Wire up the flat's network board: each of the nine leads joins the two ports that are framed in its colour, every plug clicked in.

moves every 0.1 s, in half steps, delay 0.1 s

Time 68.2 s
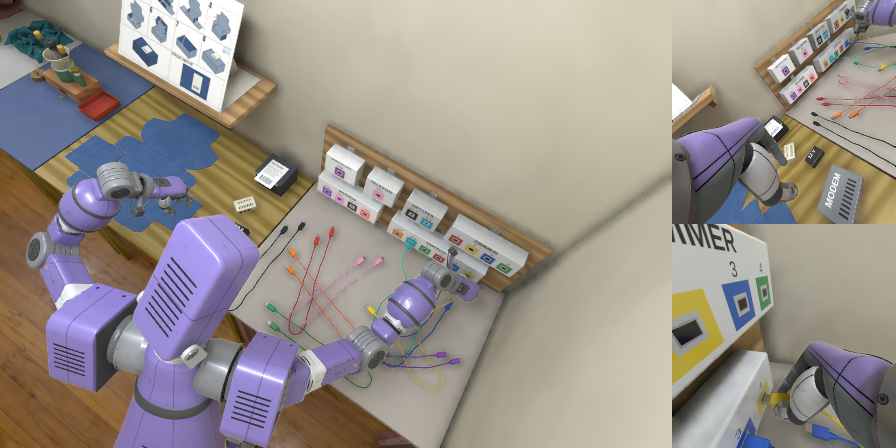C560 R636790370532581550582503442003t512533624i516557626m507545563r490544555e546767309 L411748400501600500423501437015t515475624i515432625m506457575r490460567e339747361

hold
R497502500
R495502496
R495502494
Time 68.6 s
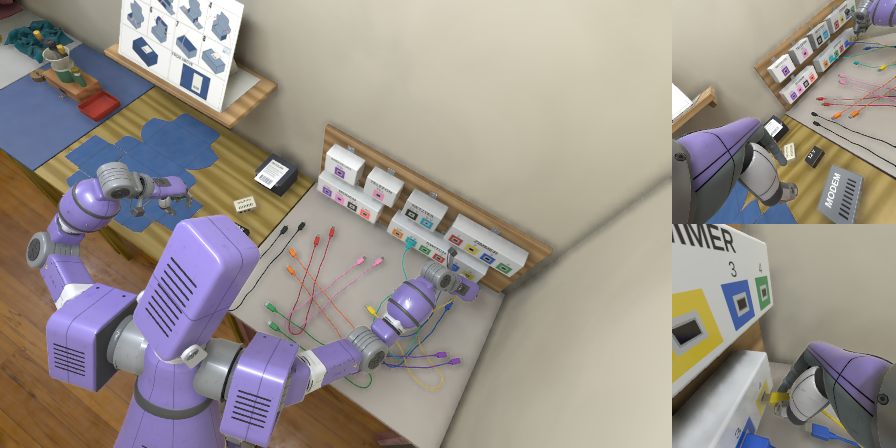C560 R635790369532581550582503443003t514533624i517557626m507545563r490544555e546767308 L411748400501600500423501436015t515475624i515432625m506457575r490460567e339747361

R496498491t507520493i503480491
Rt504512496i501487495m500501499
R498500497
hold
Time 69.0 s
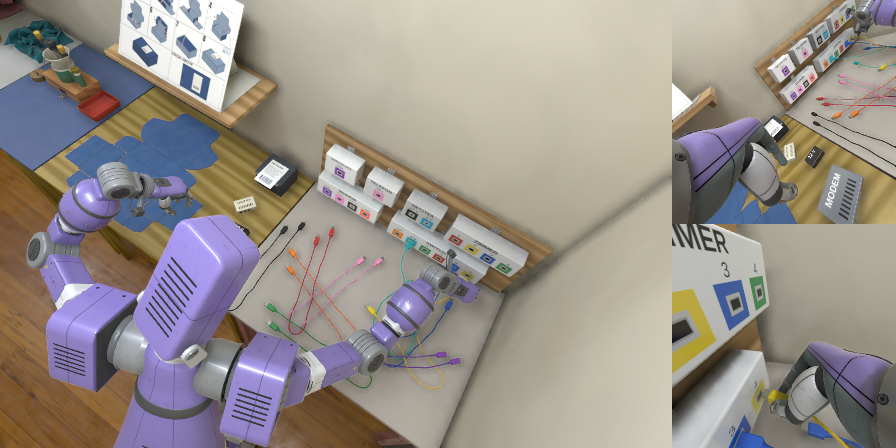C560 R634790368532581550582503443005t518532624i516558626m507545562r490544555e546769307 L411748400501600500423501437015t515475624i515432625m506457575r490460567e339747361

Rt500513496
hold
hold
R500500500496494495500
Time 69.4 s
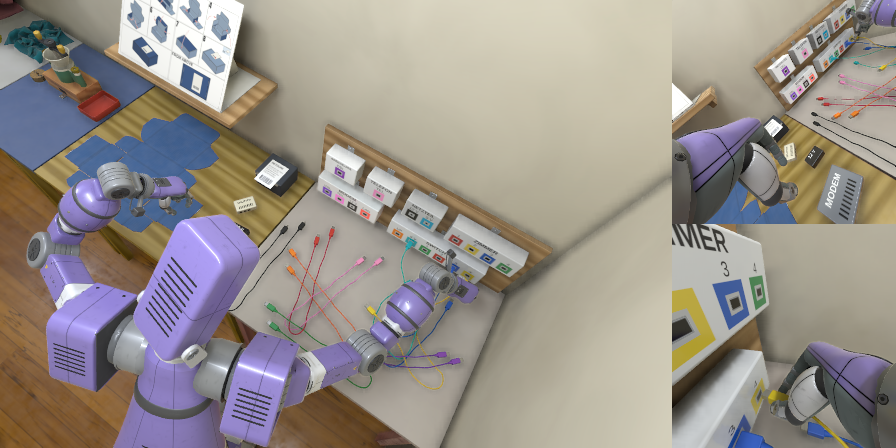C560 R634790368532581550582503443005t517532624i516558626m507546562r490544555e545769307 L411748400501600500423501437015t515475624i515432625m506457575r490460567e339747361

R499498498492486493500
R499498496491482492500e508506471
R499498496493482490500
R498500497493482490500t499513496i502486495
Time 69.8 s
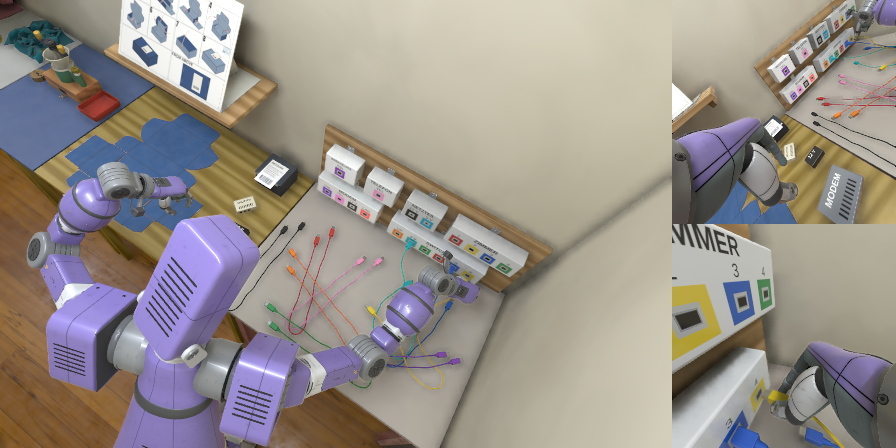C560 R634790368531581549587495452005t517532624i516558626m507546562r490544555e547770302 L411748400501600500423500437015t515475624i515432625m506457575r490460567e339747361

R498498497493484490500
R499498498495490494500
hold
hold
